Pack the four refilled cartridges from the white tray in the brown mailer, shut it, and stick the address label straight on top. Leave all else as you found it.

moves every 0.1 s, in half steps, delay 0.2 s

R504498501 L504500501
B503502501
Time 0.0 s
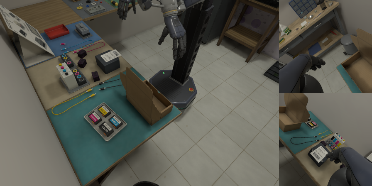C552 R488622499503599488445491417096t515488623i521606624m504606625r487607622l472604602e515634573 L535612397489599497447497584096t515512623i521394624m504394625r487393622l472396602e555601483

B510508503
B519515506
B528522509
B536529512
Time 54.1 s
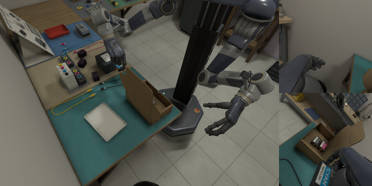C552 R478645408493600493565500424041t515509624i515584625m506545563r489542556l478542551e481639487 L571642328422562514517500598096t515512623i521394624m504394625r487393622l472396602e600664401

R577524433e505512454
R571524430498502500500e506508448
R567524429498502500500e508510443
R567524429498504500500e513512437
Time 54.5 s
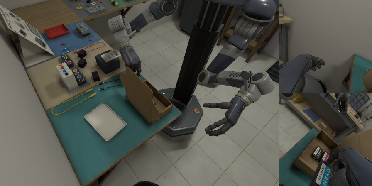C552 R497650398493600495563500423041t515509624i515584625m506545563r489542556l478542551e483643481 L571642328422562514517500598096t515512623i521394624m504394625r487393622l472396602e600664401

R563524432
R555522439
R545516452500502500500
R533510467
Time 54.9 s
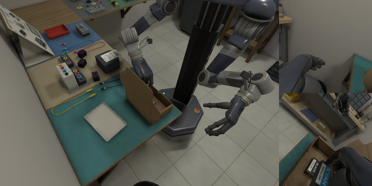C552 R511655383493600495562500421041t515509624i515584625m506545563r489542556l478542551e485644468 L571642328422562514517500598096t515512623i521394624m504394625r487393622l472396602e600664401

R519506481
R509502493
hold
R502498502498500500500
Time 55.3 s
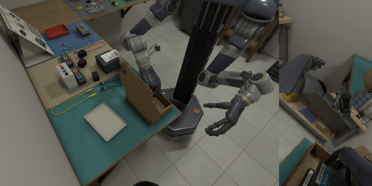C552 R518658374493600495561500421041t515509624i515584625m506545563r489542556l478542551e487644461 L571642328422562514517500598096t515512623i521394624m504394625r487393622l472396602e600664401

hold
R500508500
R498522500
R496536497
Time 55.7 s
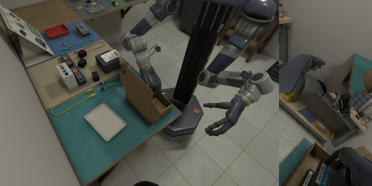C552 R518658374493600494561500421041t515509624i515584625m506545563r489542556l478542551e487644461 L571642328422562514517500598096t515512623i521394624m504394625r487393622l472396602e600664401

R494546497
R494548497500502502500
R496540499
R500532500
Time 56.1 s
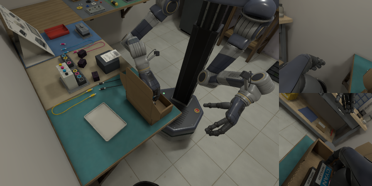C552 R517666373493600494561500421041t515509624i515584625m506545563r489542556l478542551e490648463 L571642328422562514517500598096t515512623i521394624m504394625r487393622l472396602e600664401

R500524500
R500516502t500509500i501491500
Rt499500500i500499500
Rt500499500i500501500
